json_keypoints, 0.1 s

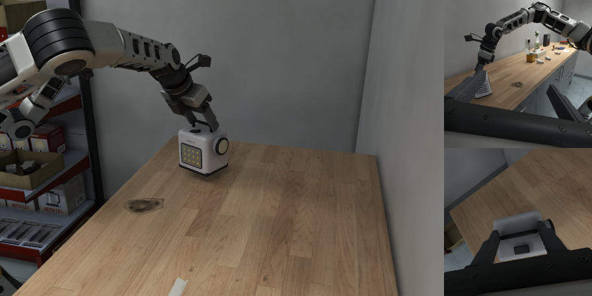R 606 -178 1056, 54 18 -82, 33 -94 1, 67. L 408 101 1149, -4 -100 -7, -95 6 -30, 110. Camera 145 -1065 1410, 46 80 -39, 86 -50 0
{"right": {"points": [541.1, -199.8, 1154.7, 591.6, -137.1, 1055.7, 620.2, -219.0, 1056.4]}, "left": {"points": [413.4, 220.6, 1157.4, 346.4, 105.1, 1129.5, 470.2, 97.0, 1168.4]}}

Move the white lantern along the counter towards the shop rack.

{"right": {"points": [541.0, -194.0, 1139.2, 593.1, -135.0, 1040.8, 618.8, -207.4, 1041.0]}, "left": {"points": [413.1, 220.5, 1157.4, 346.1, 104.9, 1129.5, 469.9, 96.8, 1168.4]}}
